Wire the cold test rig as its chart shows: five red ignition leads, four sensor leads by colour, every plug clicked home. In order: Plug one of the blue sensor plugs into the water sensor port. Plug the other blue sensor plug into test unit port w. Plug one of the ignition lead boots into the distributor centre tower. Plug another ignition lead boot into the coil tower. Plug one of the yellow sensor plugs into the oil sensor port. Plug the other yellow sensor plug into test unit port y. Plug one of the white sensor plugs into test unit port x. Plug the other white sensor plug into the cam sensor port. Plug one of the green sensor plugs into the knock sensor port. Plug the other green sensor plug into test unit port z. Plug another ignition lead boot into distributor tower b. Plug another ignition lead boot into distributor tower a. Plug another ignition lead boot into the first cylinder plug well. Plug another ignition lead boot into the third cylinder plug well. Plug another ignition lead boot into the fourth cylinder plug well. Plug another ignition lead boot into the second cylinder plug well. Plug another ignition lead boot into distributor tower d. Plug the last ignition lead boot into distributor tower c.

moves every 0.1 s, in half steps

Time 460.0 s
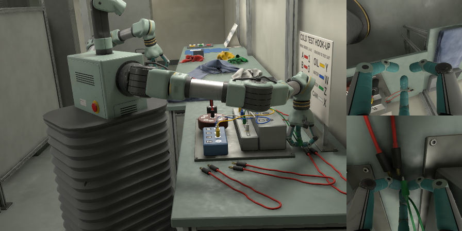C517 R609635571500600499421500561010t500486631i512508630m489503629e557571524 L475581715517597520467487593025t500521633i518489633m482490632e399542724

R490418484
R488412474
R481414463
R478420458
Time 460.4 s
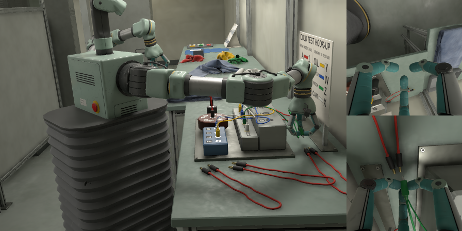C517 R608623567500600500421500561010t500485631i511507631m489503629e556565520 L475582715517597520467487593025t500521633i518489633m482490632e399542724

R477440465
hold
Rt500505498i493494496m505500498
hold
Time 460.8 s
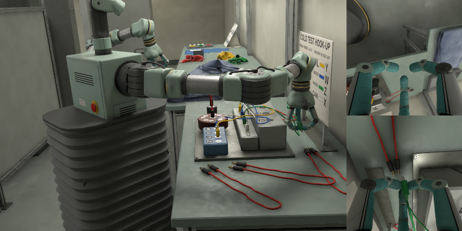C517 R606617563500600500421500561010t500486631i511508631m489503630e554562515 L475581715517597520467487593025t500521633i518489633m482490632e399542724

Rm506500498
Rt500505497m506500497
hold
hold
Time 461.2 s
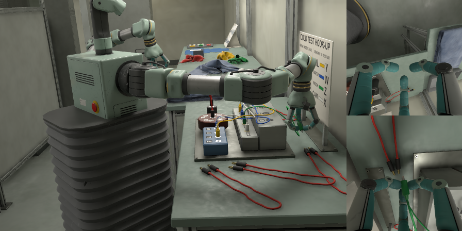C517 R606617563500600499421500561011t500486632i512508632m489503630e554562515 L475581715517597520467487593025t500521633i518489633m482490632e400542724

R497494497
hold
hold
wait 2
R496490499e502488504 L497490500e504496501
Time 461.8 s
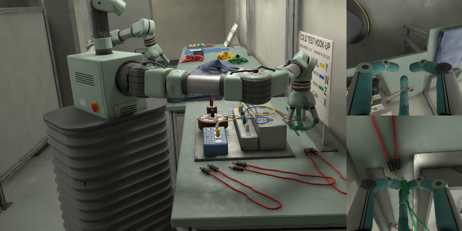C517 R606617563500600500421500561011t500486632i512508632m489503630e554562515 L475581715517597520467487593025t500521633i518489633m482490632e400542724

R497478500e502476504 L497478500e504484501
R497462500e502460504 L497462500e504466501
R497446500e502448504 L497448497e504450501
R497432500e502440504 L497434497e506438500
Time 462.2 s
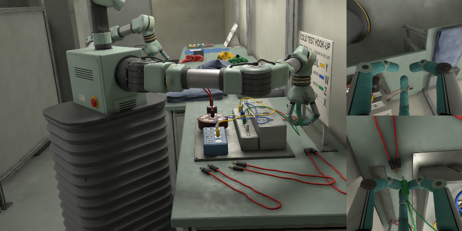C517 R606612563500600500421500561011t500486632i512508632m489503630e554557515 L475577716517597520467487593025t500521633i518489633m482490632e400538724

R497424500e503436505 L496426499e506434500
R497424500e503436505 L497426500e506434500
R497432500e503438505 L497432500e506438500
R497438500e503442505 L498438499e506442500
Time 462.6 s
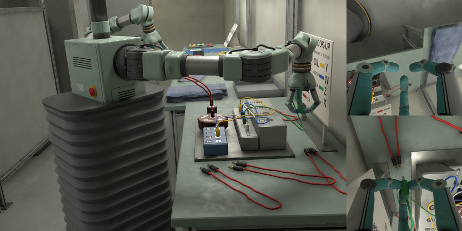C517 R606600563500600500421500561011t500486632i512508632m489503630e554546515 L475564715517597520467487593025t500521633i518489633m482490632e400527723

R497444500e503448505 L498446499e504450501
R497444500e503450505 L497446500e504450501
R497444500e502448504 L497446500e504450501
R497444500e503448505 L496446499e504450501
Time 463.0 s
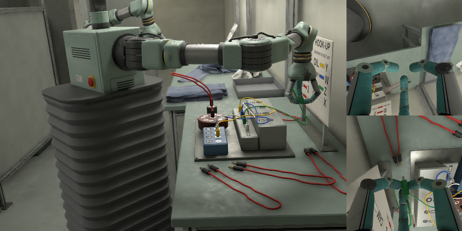C517 R606591563500600500421500561011t500486632i512508632m489503630e554538515 L475555716517597520467487593025t500521633i518489633m482490632e400518723

R497444500e503448505 L496446499e504450501
R497444497e503448505 L496446499e504450501
R498444499e503448505 L497444500e504448501
R498450499e502450504 L497450500e504452501
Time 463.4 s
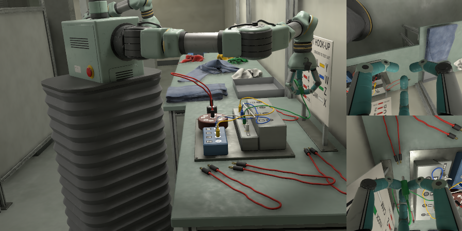C517 R606583563500600500421500561011t500486632i512508632m489503630e554529515 L475547715517597520467487593025t500521633i518489633m482490632e400510723

R497460500e503458505 L497462500e503460503
Re502474504
hold
L497496500
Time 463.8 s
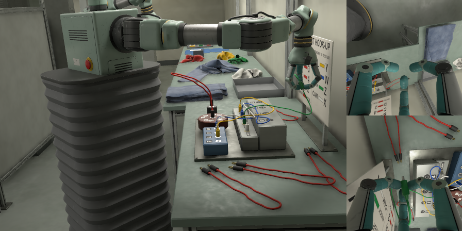C517 R606579563500600500421500561011t500486632i512508632m489503630e554523515 L475544715517597520467487593025t500521633i518489633m482490632e399504724

hold
hold
hold
Ri492493494m507500496
hold
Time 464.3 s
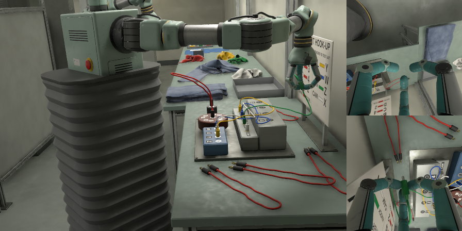C517 R606579563500600499421500561011t500486632i512508631m489503630e554524515 L475544716517597520467487593025t500521633i518489633m482490632e399504724

hold
B498498500
B491491499
B482480498
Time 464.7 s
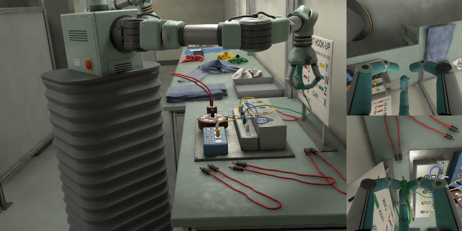C517 R606579563500600499421500561011t500486632i512508631m489504630e554524513 L475544715517597519467487594025t500521633i518489633m482490632e399504722

R496496489503500500500 B472470497
B464461496
B458456494
B455452494
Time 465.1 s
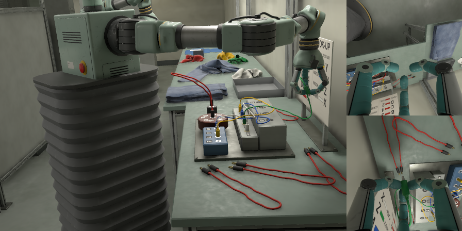C517 R604579540500600500422500562011t500486632i512508631m489504630e551524491 L474543694517597520468487594025t500521633i518489633m482490632e399504703

L500498500 B455452494
R499496510 B457454495
B462460496
B469468497
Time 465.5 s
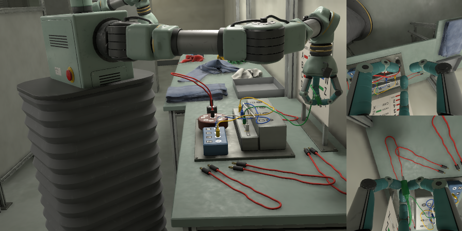C517 R602579512500600501423499563011t500486632i512508631m489504630e548524466 L474543667517596520469486594025t500521633i518489633m482490632e399504678

B478477497
B488487498
hold
hold
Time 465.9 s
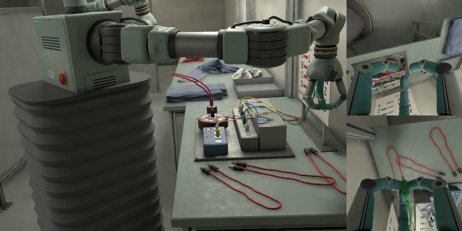C517 R600579502500600501423499564011t500486632i512508631m489504630e547524457 L474543658518596520470486594025t500521633i518489633m482490632e399505669

hold
hold
hold
Rt500504498
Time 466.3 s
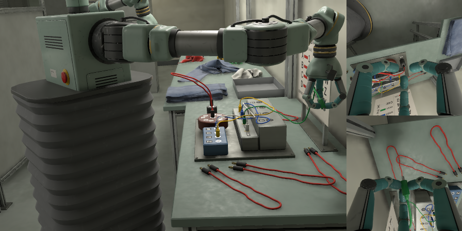C517 R601579504500600500423500564011t500486632i512508631m489504630e547524456 L474544660518597519470487594025t500521633i518489633m482490632e399504670

hold
hold
hold
hold
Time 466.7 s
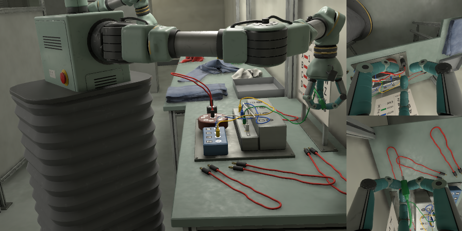C517 R600579503500600500423500564011t500486632i512508631m489504630e547524456 L474543659518597519470487594025t500521633i518489633m482490632e399504670

hold
hold
hold
hold
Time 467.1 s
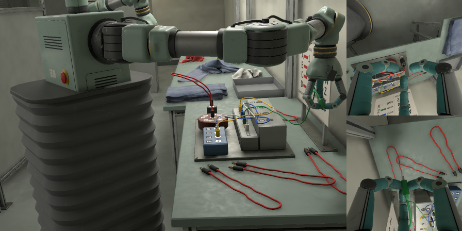C517 R600579503500600500423500564011t500486632i512508631m489504630e547524456 L474544659518597519470487594025t500521633i518489633m482490632e399504670

hold
R496494502
R487482500500504500500
R473472498500508500500
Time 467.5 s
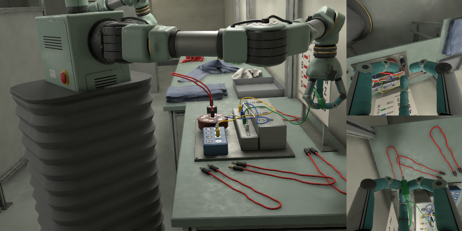C517 R600579503500600500423500564011t500486632i512508631m489504630e547523456 L474543659518597519470487594025t500521633i518489633m482490632e399504670

R441472492500514500500
R408488488500520500500
R388518487500522500500
R385548487500522500500i491493493m507499495
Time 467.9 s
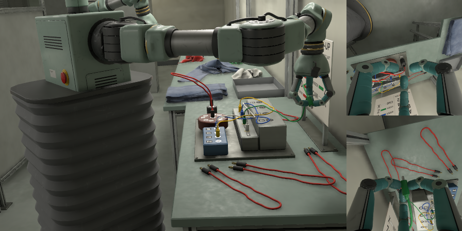C517 R589576502500600500429500571011t500486632i512508631m489504630e543522448 L474543659518597519470487594025t500521633i518489633m482490632e399504670

R397576489500520500500t500506497i490492492m508498494
R411594490502516501500t500507496i489492491m509498493
R426608492502514501500t500506497i490492493m508499495
R437616494502512501500i492494496m506499498
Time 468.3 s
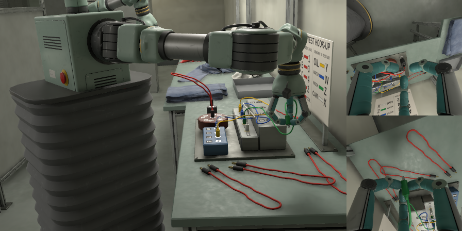C517 R574590500501600500437500577010t500486632i511508631m490503629e537525439 L474543659518597519470487594025t500521633i518489633m482490632e399504670

R447620494500510500500t500506496i491494495m507499497
R457624495500508500500i492494495
R467628496500506500500t500507496i490493494m508498496
R474630496500506500500t500508495i489492492m509498494
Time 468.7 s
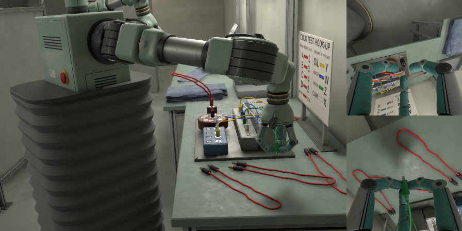C517 R567611499500600500441500581010t500486632i511509632m490503630e536531439 L474543659518597519470487594025t500521633i518489633m482490632e399504670

R481630497t500509495i488491492m510497494
R486626498500504500500e513548532
R490608499
R493582499501502498500
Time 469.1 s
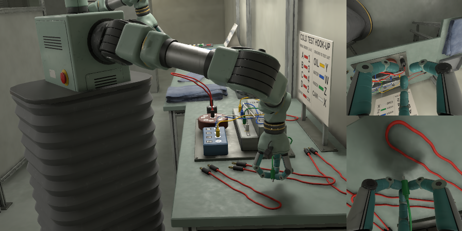C517 R565629499500600500443500582009t500487632i511509632m491502630e538538443 L474543659518597519470487594025t500521633i518489633m482490632e399504670

R496548499t500504497i492493495m505500497
Rt500496500i501498499m496505501
R498504499t500490502i508502501m490509503
Rt500490502i509503501m490509502
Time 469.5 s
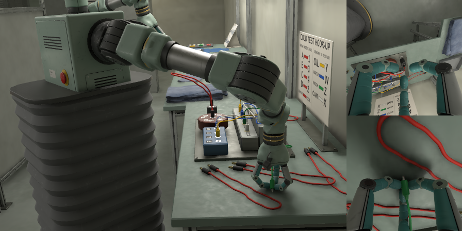C517 R564638499500600500443500582013t500485632i512509632m488504631e538541445 L474543659518597519470487594025t500521633i518489633m482490632e399504670

Rt500492501i508503501m492507502
Rt500497499i503502500m497502500
Rt500500499i501500500m499500500
R497494500
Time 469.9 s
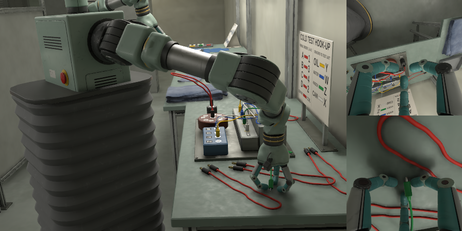C517 R564638499500600500443500582031t500476632i520512633m480512632e538541445 L474543659518597519470487594025t500521633i518489633m482490632e399504670

R497478500
R497460500
R500454500494508500500t500503499i496498498m504498498
R500458503490516502500t500502500i498499500m502499500
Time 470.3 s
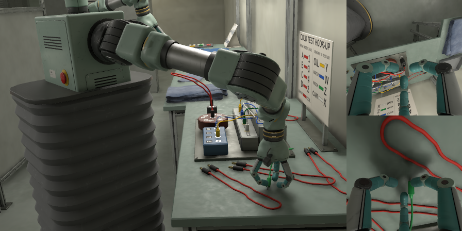C517 R564634499500600500444500583029t500477632i520511632m480511632e538539443 L474543659518597519470487594025t500521633i518489633m482490632e399504670

R505466510481530504500t500503499i495498498m504498498
R508470515472540505500t500499501i500500501m499500501
R513476519465548504500t500503499i496498498m504498498
R516480521461552503500t500500501i501501501m499501501
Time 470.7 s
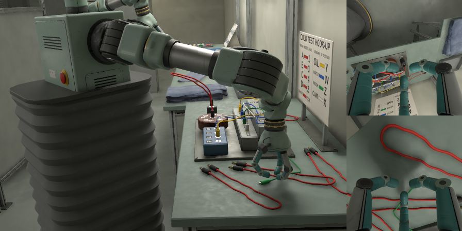C517 R565630500497599490457508590025t500479632i517510632m482510632e542539450 L474543659518597519470487594025t500521633i518489633m482490632e399504670

R515486523459552499500
R516488524459552496500
R516492521457552492500t500499500
R516496521455552491500i501500500
